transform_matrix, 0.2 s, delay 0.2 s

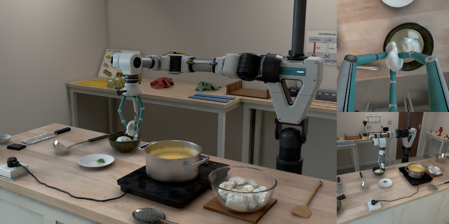R 393 -606 120, 0 1 -100, -64 -77 0, 30, tips 0 -22 199, 18 10 199, -19 11 199. Base. Camera 1850 446 646, -83 -50 -25, -51 86 -1
matrix: 0.771 -0.637 -0.002 0.393 -0.637 -0.771 0.007 -0.606 -0.006 -0.004 -1.000 0.120; gripper: 0.030; thumb: 0.000 -0.022 0.199; index: 0.018 0.010 0.199; middle: -0.019 0.011 0.199
base: 0.000 0.000 0.000

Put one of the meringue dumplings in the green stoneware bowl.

matrix: 0.771 -0.637 -0.003 0.385 -0.637 -0.771 0.002 -0.623 -0.004 0.000 -1.000 0.068; gripper: 0.028; thumb: 0.000 -0.021 0.199; index: 0.017 0.010 0.199; middle: -0.018 0.010 0.199
